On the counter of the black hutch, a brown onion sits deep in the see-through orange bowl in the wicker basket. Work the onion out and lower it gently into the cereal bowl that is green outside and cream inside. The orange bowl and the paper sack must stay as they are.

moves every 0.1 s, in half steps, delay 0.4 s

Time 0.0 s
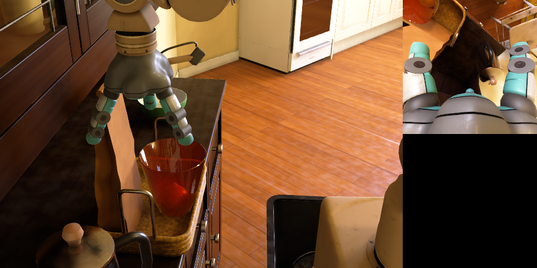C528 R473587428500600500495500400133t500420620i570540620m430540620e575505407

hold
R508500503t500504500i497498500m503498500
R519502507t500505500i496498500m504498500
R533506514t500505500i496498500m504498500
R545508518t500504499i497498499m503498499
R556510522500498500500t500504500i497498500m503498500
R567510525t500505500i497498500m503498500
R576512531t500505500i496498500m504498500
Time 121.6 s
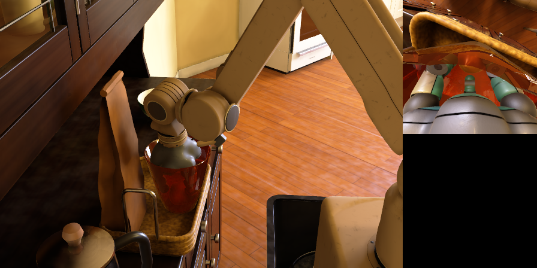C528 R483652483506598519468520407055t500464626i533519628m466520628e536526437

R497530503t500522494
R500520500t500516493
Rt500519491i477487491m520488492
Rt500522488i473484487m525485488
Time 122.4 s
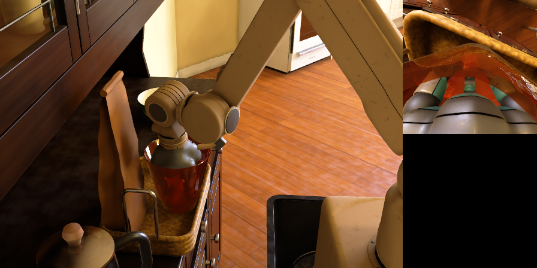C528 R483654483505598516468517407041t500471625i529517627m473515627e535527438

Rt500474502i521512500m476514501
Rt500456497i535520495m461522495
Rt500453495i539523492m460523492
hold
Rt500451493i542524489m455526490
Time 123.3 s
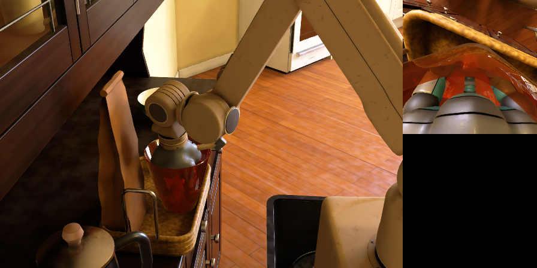C528 R483654483505599516468517407046t500468626i532518628m473516627e535528438

R497524501500500500500t500499500i498499500m499501500
R498528499499500502500t500521492i477487492m517490493
R498530499t500521491m518490492
R497530501500500500500t500520491i478487491
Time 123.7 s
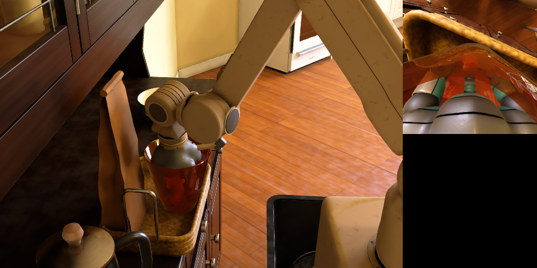C528 R483654483505599516468517407046t500468626i532518628m473516627e535528438

Rt500520491
hold
hold
Rt500514494i480489492m516491493
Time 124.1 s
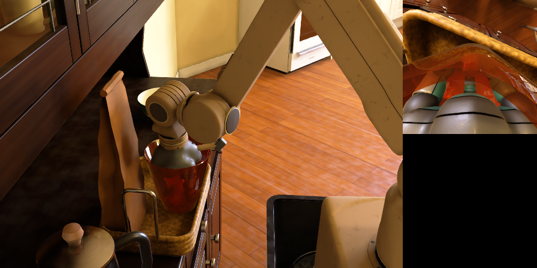C528 R483655482505599515468516407043t500470626i530517627m473516627e534528439

Rt500502499i494496498m503498499
Rt500481502i516509500m480511501
Rt500457497i530517497m466520497
Rt500452494i539523492m461522495
hold
Rt500449493i541524491m459523494
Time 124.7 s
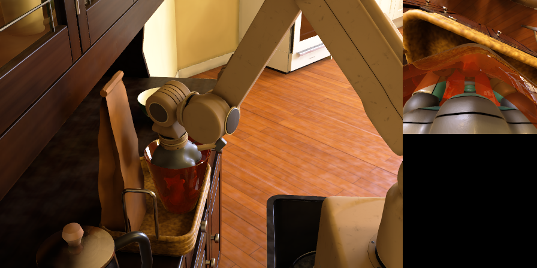C528 R483655483505599515468516407044t500469626i530517627m473516627e534528439

Rt500444489i546527487m456525490
Rt500439485i550529484m452528487
Rt500434481i554531480m450529483
Rt500439486i549528485m454526487
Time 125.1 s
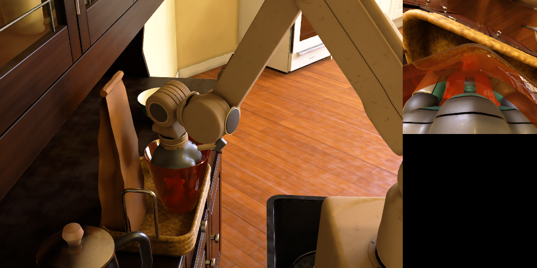C528 R483655482505599515468516407047t500468626i530517627m469518628e534528439

R500530500t500483501i513507500m489506500
R502530501t500516494i487492496m517490495
Rt500517494i486492496m519489494
R502532501i485491495m516491495
R502532501t500520491i480488492m519489492
Rt500524489i475486489m524486489
Rt500526487i472484486m527485487
hold
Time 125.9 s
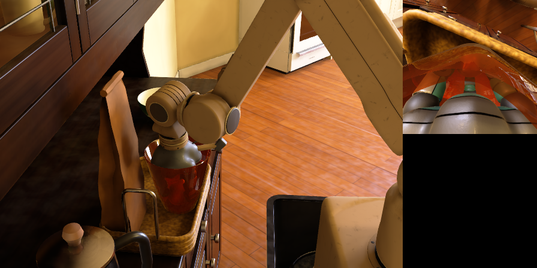C528 R483655482505599515468515407044t500469626i530517627m472516627e535528439

Rt500523490
Rt500518493i478487491m520488491
Rt500500499i496498498m502499499
Rt500477501i522512500m477513500
Rt500458496i537521494m463522495
Rt500454495i536521494m460523493
hold
Rt500449492i539523492m458524490
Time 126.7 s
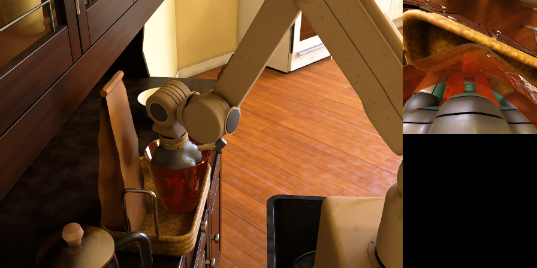C528 R483655482505599514468515406045t500469626i530517627m472516627e535528439

Rt500444489i543525489m454527487
Rt500438485i547527486m450529484
Rt500434481i551530482m447531480
Rt500448491i544525488m458524490
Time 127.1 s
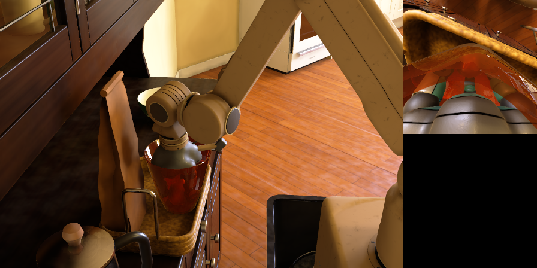C528 R483655482505599515468515407048t500468626i531518628m469518628e534528439

R501532503t500495500i503502500m499501500
R501532503503500499500t500523490i475486490m525486490
Rt500526487i471483486m529483486
hold
Rt500525488
hold
R501534503
hold
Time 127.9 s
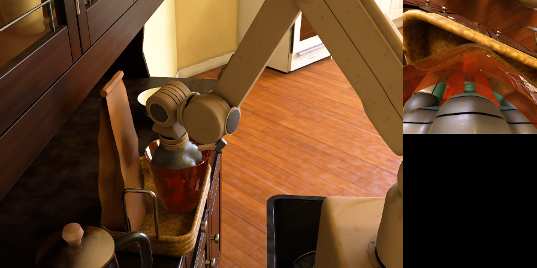C528 R483655482505599515468515406044t500470626i530517627m472516627e534528439

R501534503504502499500
R501530503504512501500
R501526503503524503500
R499526502505522504500
R500526500
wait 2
R500526500505520504500
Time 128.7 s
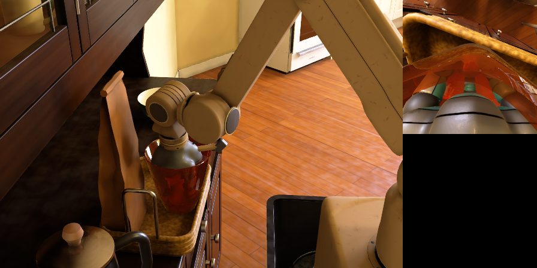C528 R483655483506599515460516410044t500470626i530517627m472516627e534528439

R500526500506530506500
R500526500506524506500
hold
hold
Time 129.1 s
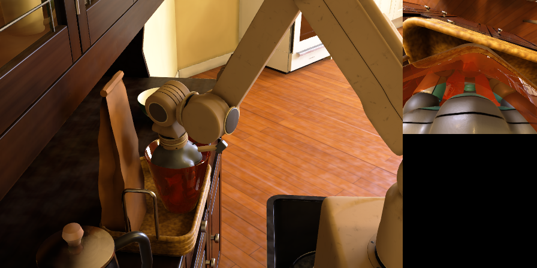C528 R483655483506599514456516412044t500470626i530517627m472516627e534528439

R498526499505492504500
R498526499504478501500
R498526499503466499500
R499526502503462499500
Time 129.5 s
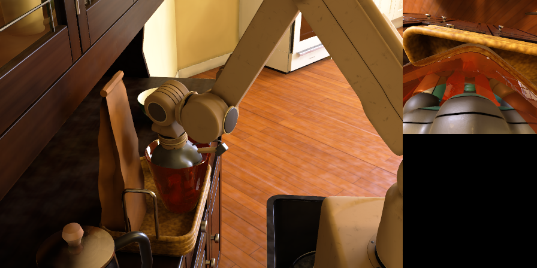C528 R483655483507599514448516416044t500470626i530517627m473516627e534528439

R499526502503474499500
hold
R501526503
hold
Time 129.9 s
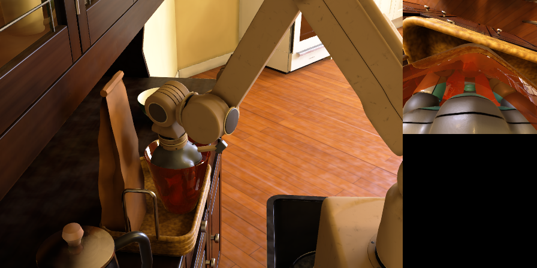C528 R483655482505599515468516407044t500470626i530517627m472516627e534528439

Rt500521490i475486489m522487490
R501526503503496499500t500514494i481489493m516491494
Rt500491501i503502500m493504501
Rt500467500i527516498m469518498
Rt500455496i538522493m461523494
Ri536521494
Ri537521493
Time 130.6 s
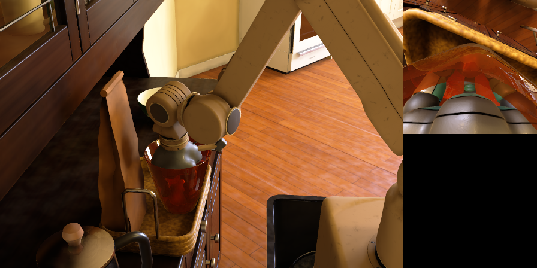C528 R483655482505599515469516406045t500469626i530517627m472516627e535528439

Rt500449493i541524491m460523491
Rt500444489i545526488m455526488
Rt500438485i549528484m452528484
Rt500433481i553530480m448530480
